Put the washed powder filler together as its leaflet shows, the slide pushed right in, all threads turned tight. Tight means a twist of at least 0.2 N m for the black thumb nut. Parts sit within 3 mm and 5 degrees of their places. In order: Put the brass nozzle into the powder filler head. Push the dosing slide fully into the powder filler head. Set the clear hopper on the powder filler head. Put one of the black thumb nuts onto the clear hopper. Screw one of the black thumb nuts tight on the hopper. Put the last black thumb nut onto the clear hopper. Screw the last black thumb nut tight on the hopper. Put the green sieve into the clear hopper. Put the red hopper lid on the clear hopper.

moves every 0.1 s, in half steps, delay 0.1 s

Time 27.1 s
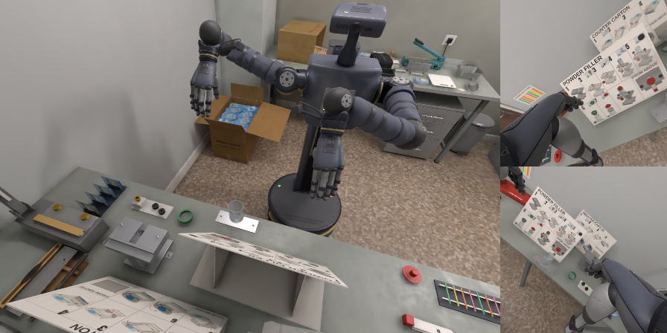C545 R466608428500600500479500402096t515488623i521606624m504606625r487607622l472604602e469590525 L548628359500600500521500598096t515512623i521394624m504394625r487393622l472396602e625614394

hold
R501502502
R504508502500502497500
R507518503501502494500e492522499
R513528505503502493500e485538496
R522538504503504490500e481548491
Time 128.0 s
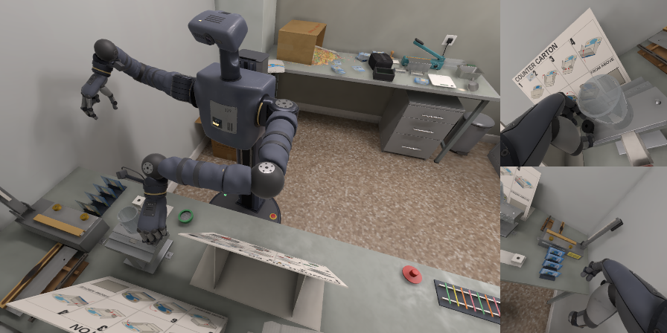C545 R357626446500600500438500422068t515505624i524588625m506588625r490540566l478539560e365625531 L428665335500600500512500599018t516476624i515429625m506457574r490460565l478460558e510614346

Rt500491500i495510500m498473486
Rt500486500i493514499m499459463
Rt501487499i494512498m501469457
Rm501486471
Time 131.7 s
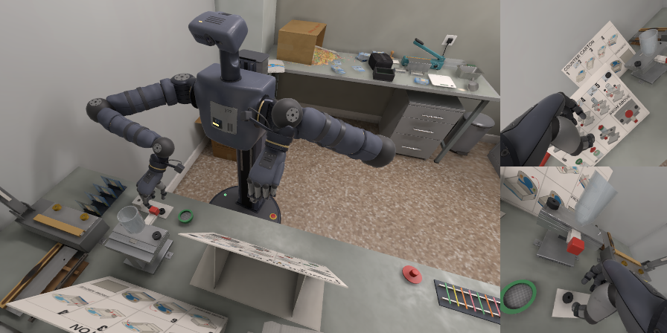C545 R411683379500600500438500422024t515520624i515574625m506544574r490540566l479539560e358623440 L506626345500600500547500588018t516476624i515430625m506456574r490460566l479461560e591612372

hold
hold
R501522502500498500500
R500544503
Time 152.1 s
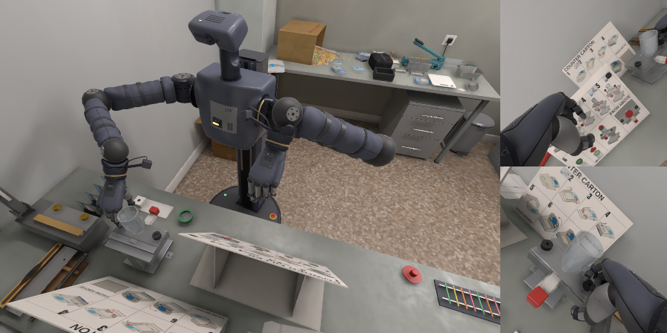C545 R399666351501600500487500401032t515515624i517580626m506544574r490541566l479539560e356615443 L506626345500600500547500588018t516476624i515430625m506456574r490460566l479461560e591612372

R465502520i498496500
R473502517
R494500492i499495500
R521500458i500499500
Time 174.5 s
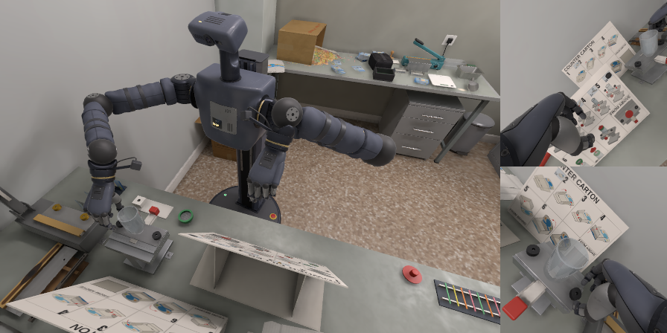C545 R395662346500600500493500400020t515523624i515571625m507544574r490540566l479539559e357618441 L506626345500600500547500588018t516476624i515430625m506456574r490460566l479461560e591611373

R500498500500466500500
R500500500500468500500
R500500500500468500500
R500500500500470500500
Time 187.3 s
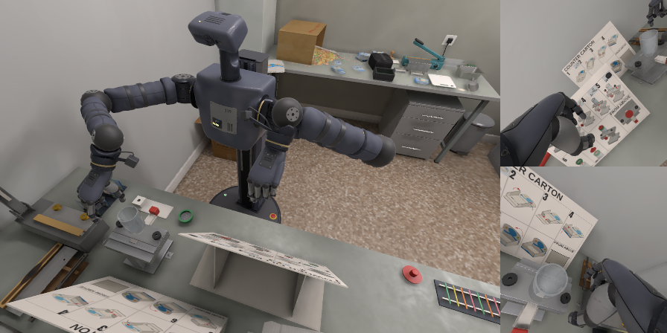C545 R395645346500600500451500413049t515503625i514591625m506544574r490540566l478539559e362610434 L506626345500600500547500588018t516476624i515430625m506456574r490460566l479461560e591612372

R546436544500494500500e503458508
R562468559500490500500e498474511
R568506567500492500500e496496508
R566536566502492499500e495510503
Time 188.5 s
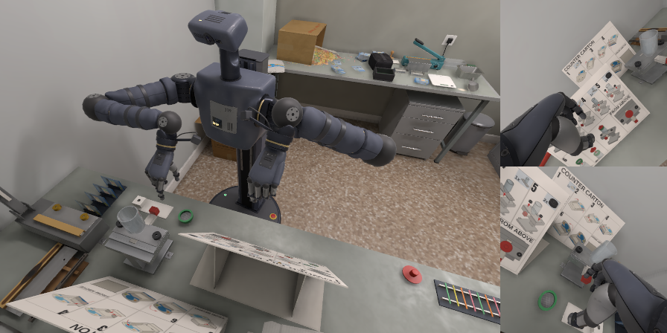C545 R432659374500600500466500406050t515502625i515591626m506544574r490540566l478539559e365613429 L506626345500600500547500588018t516476624i515430625m506456574r490460566l479461560e591612373

R517584496
R509570496
R503554498
R500540500
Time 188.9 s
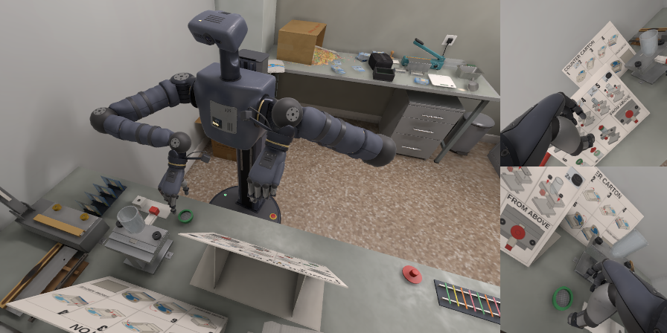C545 R436677373499600500469500405050t515502625i515591626m506544574r490540566l478539559e368624425 L506626345500600500547500588018t516476624i515430625m506456574r490460566l479461560e591612372

R498520501
Re500496500
hold
hold
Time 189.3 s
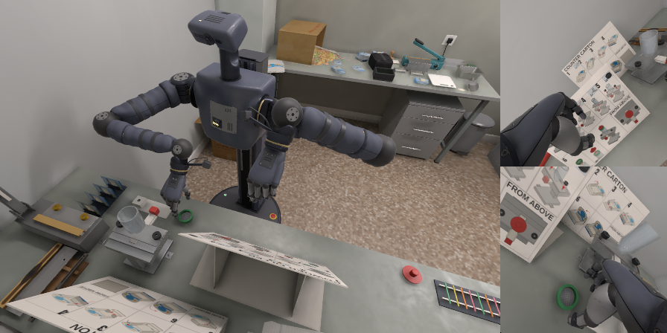C545 R436683373500600500469500405050t515502625i515591626m506544574r490540566l478539559e368627426 L506626345500600500547500588018t516476624i515430625m506456574r490460566l479461560e591612372

hold
hold
hold
R502522499
R502544499502498499500
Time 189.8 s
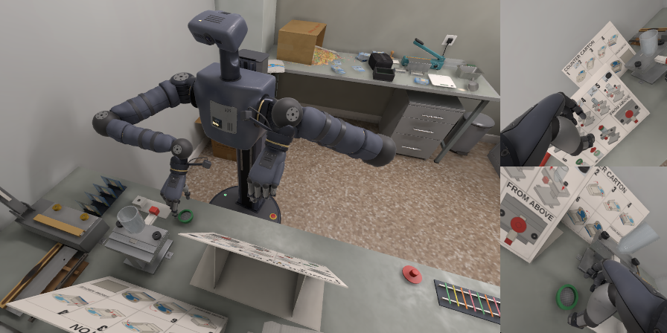C545 R436683373499600500469499405050t515502625i515591626m506544574r490540566l478539559e368627426 L506626345500600500547500588018t516476624i515430625m506456574r490460566l479461560e591612372

R502552499
R500550500
R501540502
R501528502e503512500
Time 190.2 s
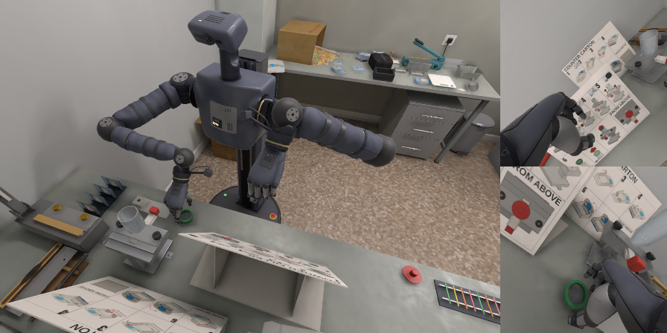C545 R436695373500600501470501405050t515502625i515591626m506544574r490540566l478539559e369634426 L506626345500600500547500588018t516476624i515430625m506456574r490460566l479461560e591612372

R500516500e502502499
hold
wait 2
R500502500t500504500i500496500
hold
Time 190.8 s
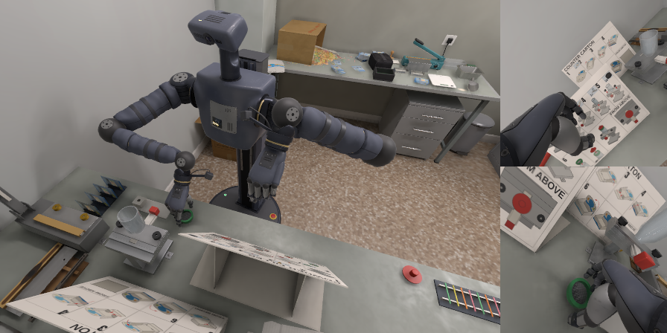C545 R436697373500600501470501405050t515502625i515591626m506544574r490540566l478539559e369635426 L506626345500600500547500588018t516476624i515430625m506456574r490460566l479461560e591611373

Ri500496500
Rt500503500i500496500
Rt500503500i500496500
Rt500503500i500496500
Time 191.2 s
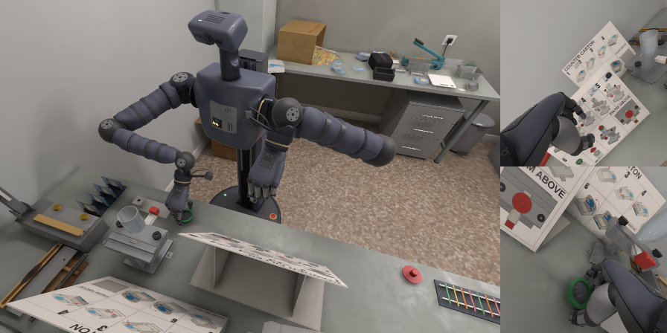C545 R436698373500600501470501405043t515507625i515585626m506544574r490540566l478539559e369635426 L506626345500600500547500588018t516476624i515430625m506456574r490460566l479461560e591611373

Rt500503500i500496500
Rt500503500i500495500
Rt500503500i500495500
Rt500503500i500495500
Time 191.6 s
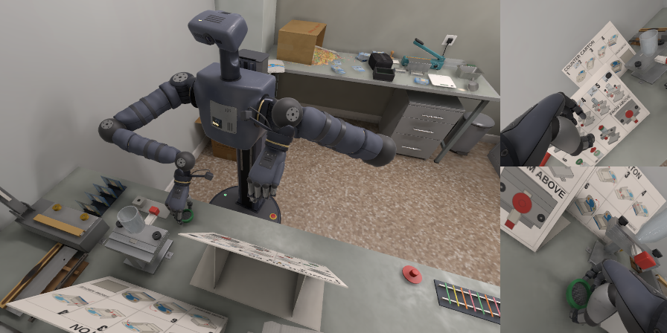C545 R437698373500600501470501405036t515510625i515579626m506544574r490540566l478539559e369635426 L506626345500600500547500588018t516476624i515430625m506456574r490460566l479461560e591611373

hold
Rt501508499i501492499m501500497r500500498l501501498
Rt501513499i501488498r500500497
Rm500500497r500500497l501500497
R500494500t500515499i501486498m500500497r500500497l500500498
R500464500m500500497r500500497l500500498
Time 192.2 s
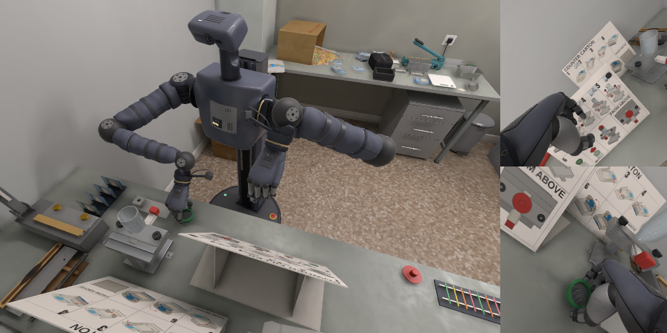C545 R437698373500600501470501405035t515511624i515578625m506544571r490540563l479540557e369635426 L506626345500600500547500588018t516476624i515430625m506456574r490460566l479461560e591611373

R498428501m500500497r500500497l500500498
R498404501e495446496
R498394501m500500497r500501497l500501498e493436497
R498394501e494434499
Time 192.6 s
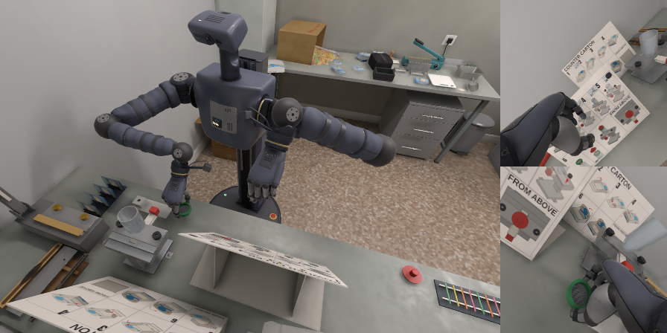C545 R436684373500600500469500405035t515511625i514578625m506544568r490540560l479540554e368628426 L506626345500600500547500588018t516476624i515430625m506456574r490460566l479461560e591611373

R496394501m500500497r500501498l500501498e497438502 Le499502498
R493392500e497438507
R489394498m500501498r499501498l500501498e495440511 Le502496503
R478402483e495452513
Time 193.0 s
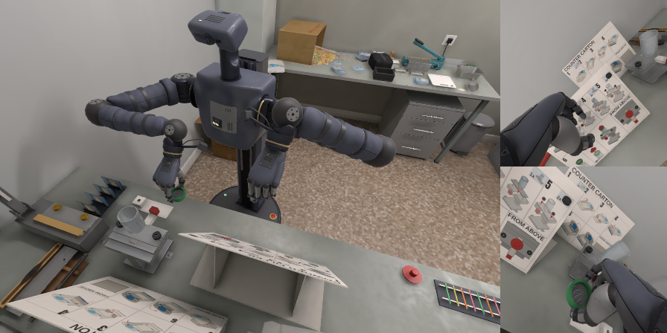C545 R435660373500600500470500405035t515511625i514578625m506544564r490541557l478541552e367614426 L506626345500600500547500588018t516476624i515430625m506456574r490460566l479461560e591612372

R466410463e496456515
R456424445
R452434433
R449442426
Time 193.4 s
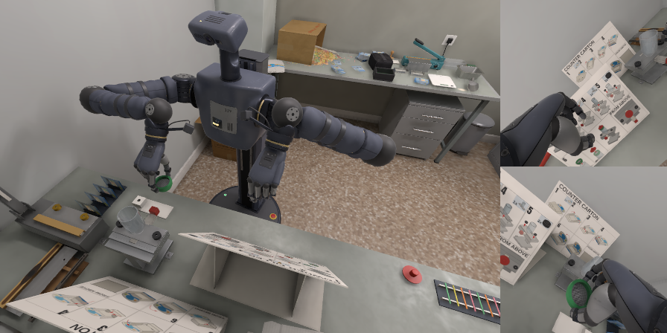C545 R428640366500600501470501405035t515511625i514578625m506545563r490542556l478542551e366604429 L506626345500600500547500588018t516476624i515430625m506456574r490460566l479461560e591612373

R447450422
R447464422
R452484426e514494485
R462514443
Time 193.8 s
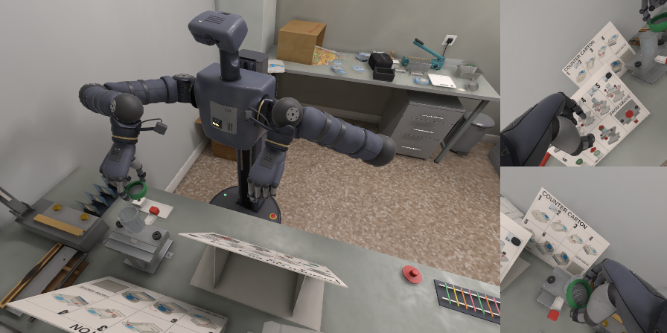C545 R417629349500600501470501405035t515511625i514578625m506545563r490542556l478542551e369602428 L506626345500600500547500588018t516476624i515430625m506456574r490460566l479461560e591612373

R477538465
R488546484
R497536495
R500520500
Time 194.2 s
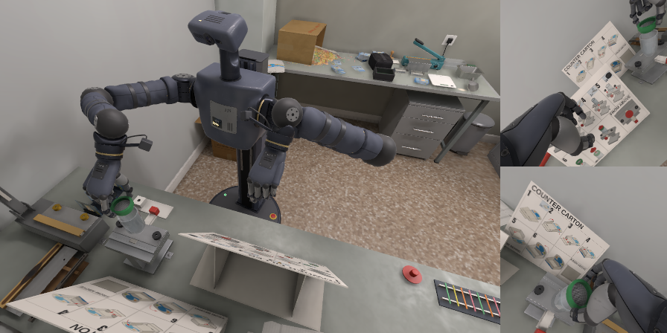C545 R411635340500600501470501405035t515511625i514578625m506545563r490542556l478542551e369605426 L506626345500600500547500588018t516476624i515430625m506456574r490460566l479461560e591611373

hold
hold
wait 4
R501502502
R501506502498502501500
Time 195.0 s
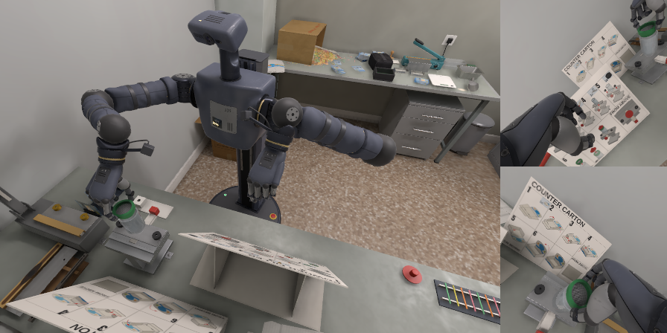C545 R411637340500600501470501405035t515511625i514578625m506545563r490542556l478542551e369606426 L506626345500600500547500588018t516476624i515430625m506456574r490460566l479461560e591611373

R500510503
R500510503
R501510502
R500510500
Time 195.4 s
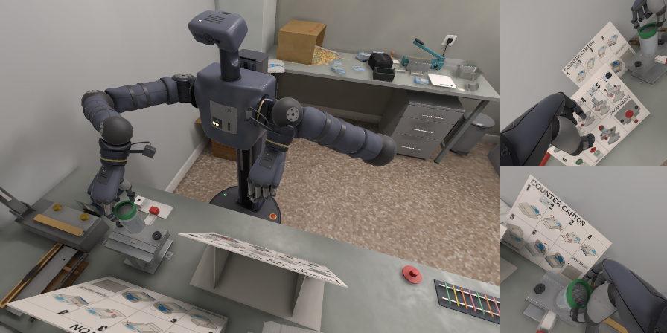C545 R411639340500600500469500405035t515511625i514578625m506545563r490542556l478542551e369607426 L506626345500600500547500588018t516476624i515430625m506456574r490460566l479461560e591611373

R500510500
R500510500
R500510500
R501510502
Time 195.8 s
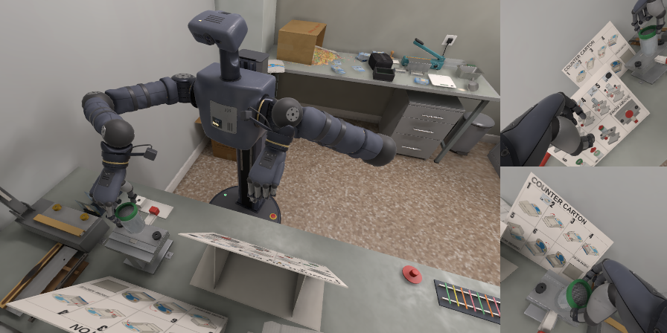C545 R411641340500600500469500405035t514511625i514578625m506545563r490542556l478542551e368608426 L506626345500600500547500588018t516476624i515430625m506456574r490460566l479461560e591611373

R501508502
hold
R500502500
hold
hold
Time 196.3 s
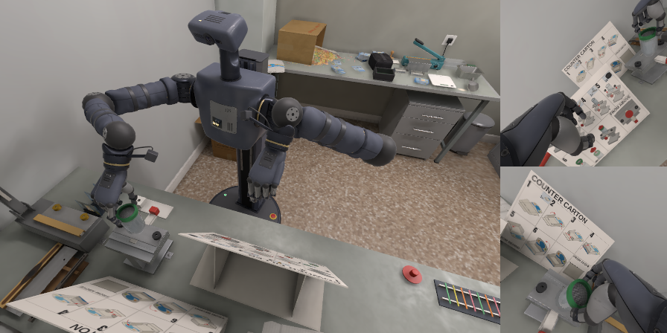C545 R411642340500600500469500405035t514511625i514578625m506545563r490542556l478542551e368609426 L506626345500600500547500588018t516476624i515430625m506456574r490460566l479461560e591611373

Rt500507499i501493499
R500500500t500499500i500499500
Rt500498500i500501500
Rt500497500i500503500
Rt500497500i500504500
Rt500494500i500508500m500499503r500499502l500499501
Rt501497500m500499506r500498506l501497503
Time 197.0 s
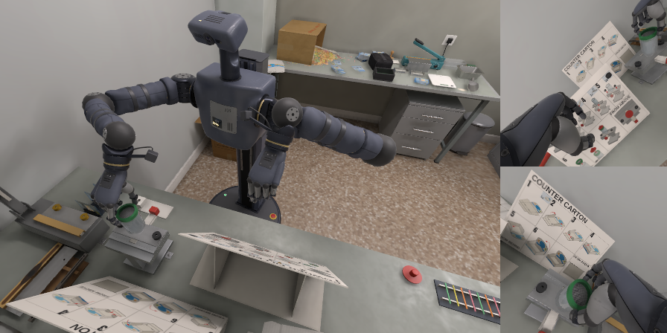C545 R411643340500600500469500405041t514507624i514583625m506545563r490542556l478542551e368609426 L506626345500600500547500588018t516476624i515430625m506456574r490460566l479461560e591611373

Ri501504500m500500506r500499505l500499504
R498494501m500500506l500499503 L504502499500498500500t500501500i500499500
R498466504m500500505r500500502l500501504 L534512493500486500500
R495438513r500500502 L568522488500472500500
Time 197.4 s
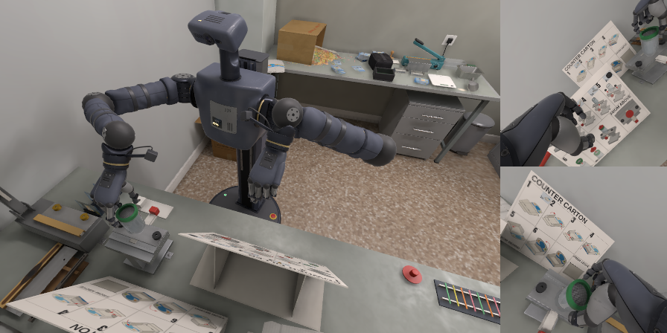C545 R411641340500600500469500405046t515505624i515588625m506544571r490541561l478540555e368609426 L507626345500600500545500589019t515477624i515429625m506456574r490460566l479461560e591611373

R483438542m500500502r500500502e480468531 L584526487500466500500
R469454571500502500500r500500502l501500501e460476558 L588528486499464498500
R457472585499506498500r500500502 L586526486499462498500
R451484589502508499500r500500502l500499501 L583526485502462499500
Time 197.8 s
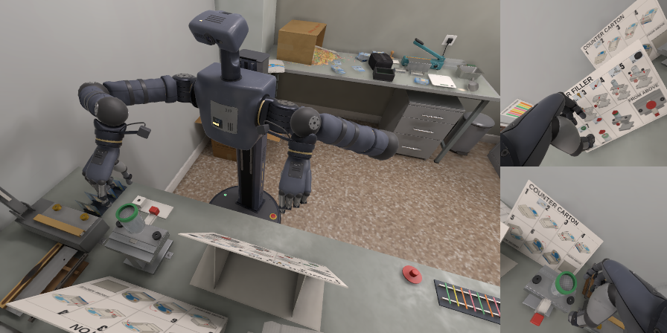C545 R406630351500600499468499405046t515505624i515588625m506544574r490540564l478540558e364603433 L526633341500600500520500598020t515477624i515428625m506456574r490460566l479461560e600617385

R453490590502508499500r500500502 L584528484502462499500
R458494589502508499500l500499501 L589530483499462498500
R459496591501506502500 L590530485499462498500e518518556
R456498590501506502500l501500501 L587528484499464498500
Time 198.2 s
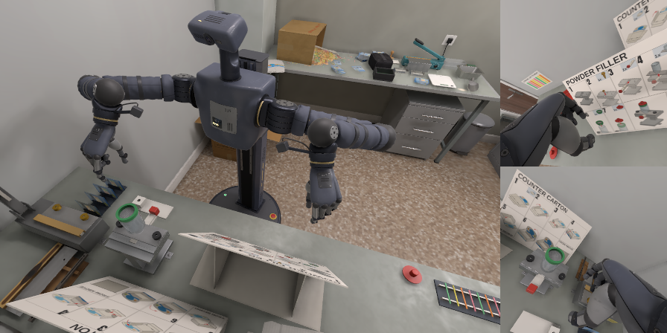C545 R396628371500600499462499408046t515505624i515588625m506544574r490540566l478539559e355604450 L545639337500600501491499600020t515477624i515428625m506456574r490460566l479461560e607621399

R453498590502506499500 L584526484499464498500
R453498590502506499500e480506600 L584528484499462498500
R456498590502506499500e487508603 L587528484500462500500
R458498589502506499500 L587528484500462500500
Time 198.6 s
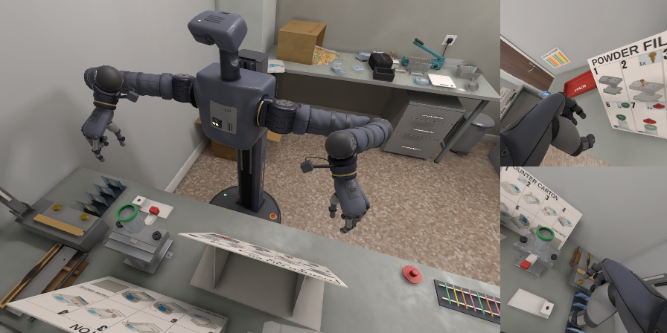C545 R385627394500600499457499410046t515505624i515588625m506544574r490540566l479539560e348607477 L567646333500600501460499592020t515477624i515428625m506456574r490460566l479461560e610623412

R458498586503506500500 L587528484499464498500
R459496581501506502500 L586528483499464498500e502502520
R463498573500506500500 L586528483499462498500e502504513
R470498558 L587530484499462498500e501500509
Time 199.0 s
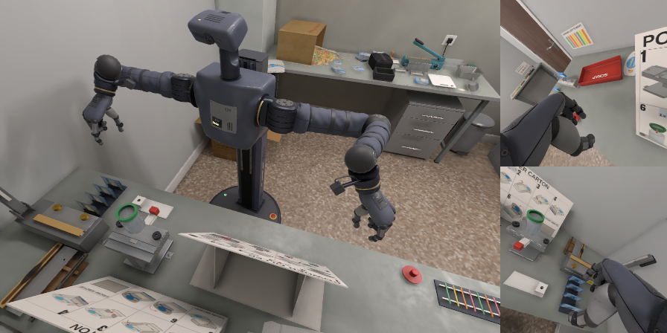C545 R377626410500600499453499412046t515505624i515588625m506544574r490540566l479539560e349610493 L584651330500600500438500579020t515477624i515428625m506456574r490460566l479461560e611624416

R483498532 L587530484500462500500e500496500
R496498508 L585528481500464500500e499494491
L580528482500464497500e498500487
L576526485500462497500
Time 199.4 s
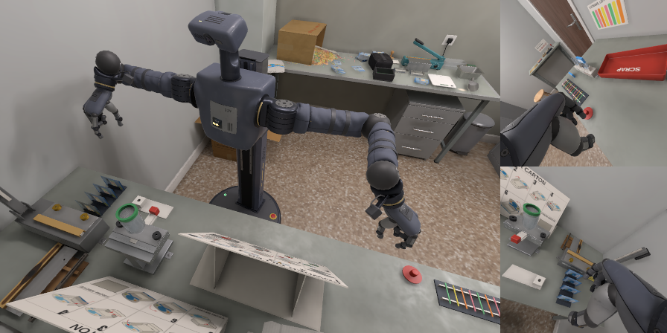C545 R374626416500600499453499412046t515505624i515588625m506544574r490540566l479539560e351613503 L606659326500600501416500555020t515477624i515428625m506456574r490460566l479461560e611623415

L565522488499462498500
L555520491499464498500
L546518492499464498500
L543520491500464500500
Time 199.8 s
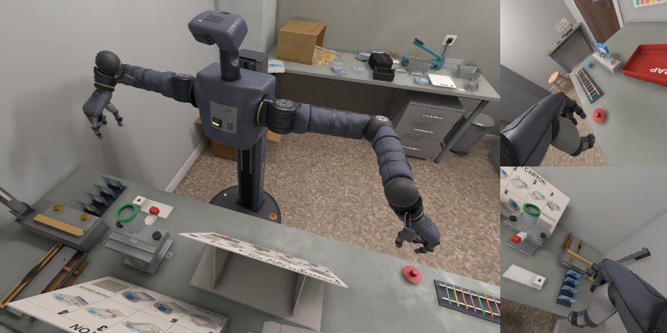C545 R374626417500600499453500412046t515505624i515588625m506544574r490540566l479539560e351612503 L617663324500600500405500532020t515477624i515428625m506456574r490460566l479461560e610622412

L555530491500472500500
L565540488499482498500
L563548489
L550554491
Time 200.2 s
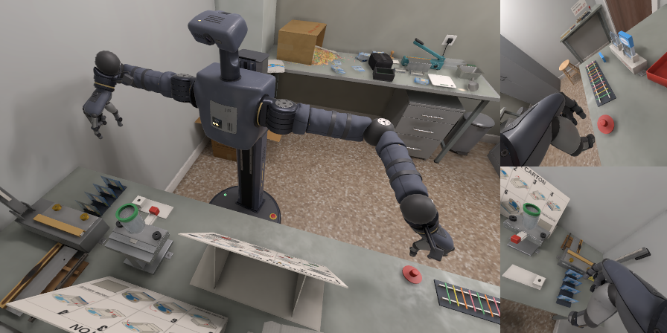C545 R375626416500600499453500412046t515505624i515588625m506544574r490540566l479539560e351612503 L632672321500600500401500514020t515477624i515428625m506456574r490460566l479461560e609621406

L528552495500500500500
L509542499
L500522500
L498506501
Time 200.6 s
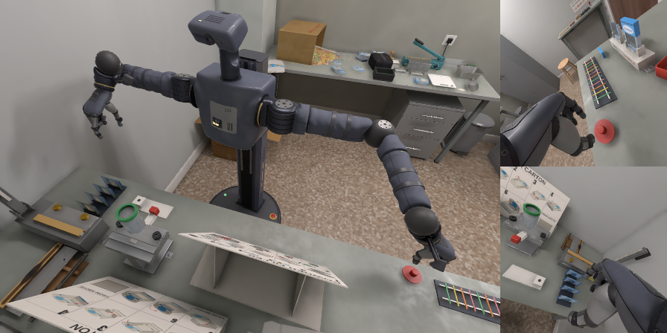C545 R374626416500600500453500412046t515505624i515588625m506544574r490540566l479539560e351612503 L636681320500600501401500514020t515477624i515428625m506456574r490460566l479461560e608621404

hold
hold
hold
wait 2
L499522496
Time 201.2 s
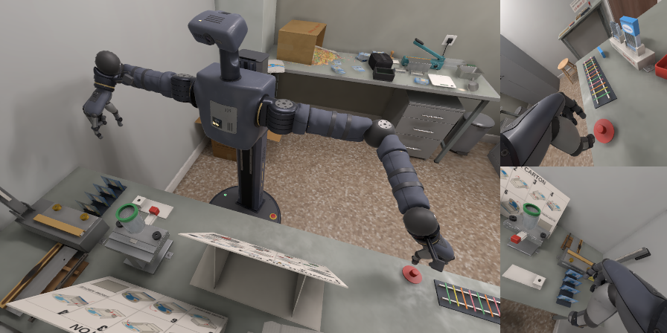C545 R374626416500600500453500412046t515505624i515588625m506544574r490540566l479539560e351612503 L635681320500600500401500514020t515477624i515428625m506456574r490460566l479461560e609621404

L501546492e495508486
L501554492
L501552494
L500542497498500501500
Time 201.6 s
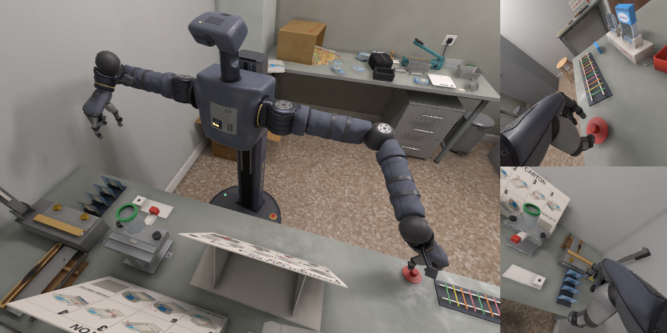C545 R375626416500600500453500412046t515505624i515588625m506544574r490540566l479539560e351613502 L636692319500600501401500514020t515477624i515428625m506456574r490460566l479461560e607622401

L500530500
L498514501
L498504501
hold
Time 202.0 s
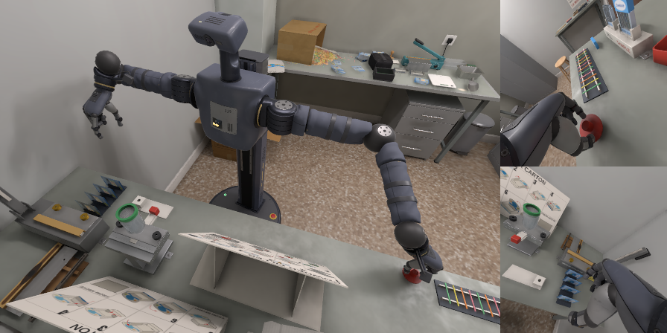C545 R374626416500600499453500412046t515505624i515588625m506544574r490540566l479539560e351613502 L635696319500600500401500514020t515477624i515428625m506456574r490460566l479461560e607622399

L500500500
Lt500496500i500504500
L500502500t500495500i500505500
Li500505500
Lt500496500i500506500
L500500500t500496500i500505500
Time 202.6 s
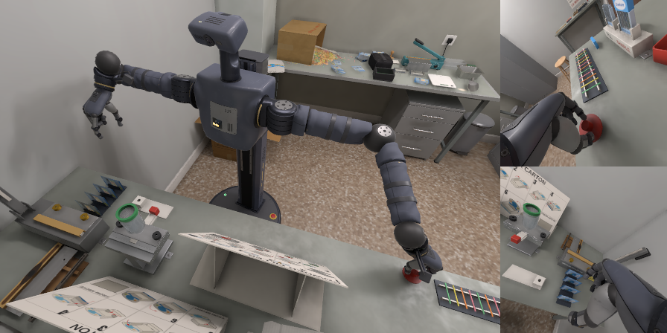C545 R374626416500600500453500412046t515505624i515588625m506544574r490540566l479539560e351613502 L636697319500600500401500514013t516473624i515433626m506456574r490460566l479461560e607622399

Lt499496500i500506500
Lt499496500i500506500
Lt500499499i500503499
Lt501494498i501507497m500500499r500500499l500500499
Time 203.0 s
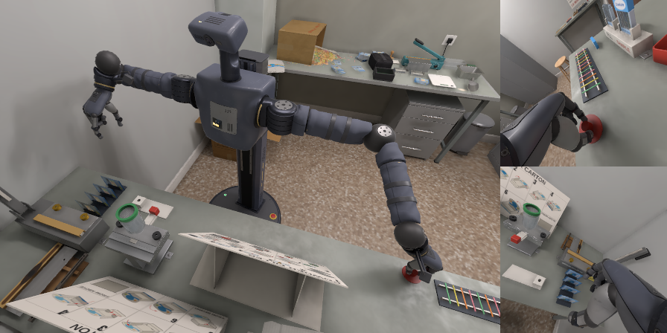C545 R374626416500600500453500412046t515505624i515588625m506544574r490540566l479539560e351613502 L636697319500600500401500514008t515470625i515438626m506456574r490460566l479461560e607622399

Lt502489497i502511496m500500497r500500497l500500497
Lt502487496i502511496
Lt501487496m500500497r500500497l501500497
Li502511496m500500497r500500497
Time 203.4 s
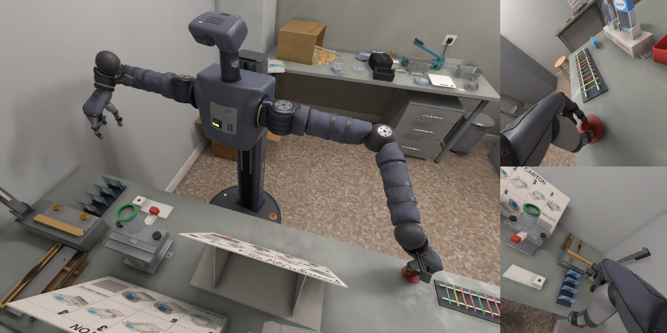C545 R374626416500600500453500412046t515505624i515588625m506544574r490540566l479539560e351613502 L636697319500600500401500514006t516469624i516440625m506456572r490460564l479461557e607622399

Lm500500497r500500497l501499498
Lm500500497r500500497l500500498
L500494500
L499462498i501512496m500500497r500499497l500500498
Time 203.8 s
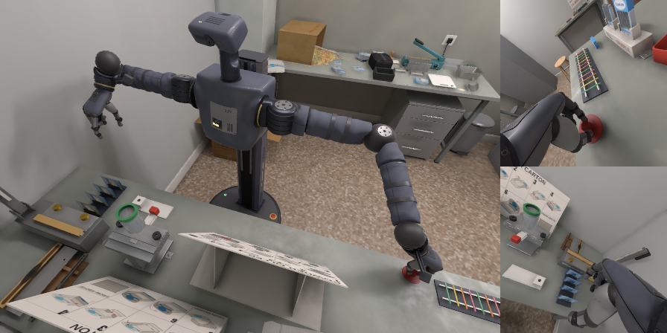C545 R374626416500600500453500412046t515505624i515588625m506544574r490540566l479539560e351613502 L636697319500600500401500514006t515469624i516439625m506456568r490460560l479460554e607622399

L494426499
L482404503m500500497l500499498
L469398505m500500497r499499499
L449406504e501506512
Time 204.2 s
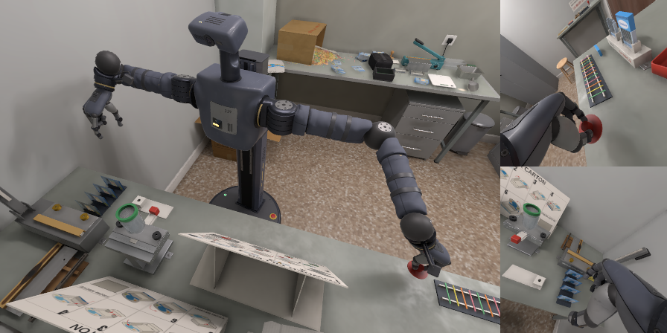C545 R375626416500600500453500412046t515505624i515588625m506544574r490540566l479539560e351613502 L633680319500600500401500514006t515469624i516439625m506456565r490459557l479460552e608621404

L433420506500502500500
L430442506500512500500m500499499r500499499l500499499
L434460508503522500500
L433470509503530500500
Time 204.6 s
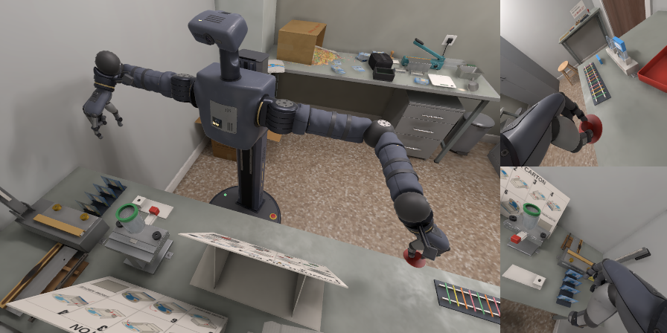C545 R374626416500600500453500412046t515505624i515588625m506544574r490540566l479539560e351612503 L621665320500600499402500518006t515469624i516439625m506455563r490458557l478459551e609622405

L429474507500536500500
L414476507500534500500
L401476509501532502500
L394476509501530502500e496502483
